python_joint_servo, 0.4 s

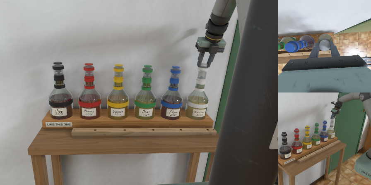R joints 3 30 -18 85 19 48 -26, 658 -148 1041, 34 -1 -94, -2 -100 0, 34. Torso joints 496. Base. Camera -205 273 1228, 92 -14 -35, -13 -99 6
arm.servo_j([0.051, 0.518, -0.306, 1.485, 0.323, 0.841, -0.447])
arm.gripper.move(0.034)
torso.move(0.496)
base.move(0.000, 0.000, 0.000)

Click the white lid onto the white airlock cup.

arm.servo_j([0.055, 0.529, -0.299, 1.503, 0.330, 0.815, -0.455])
arm.gripper.move(0.028)
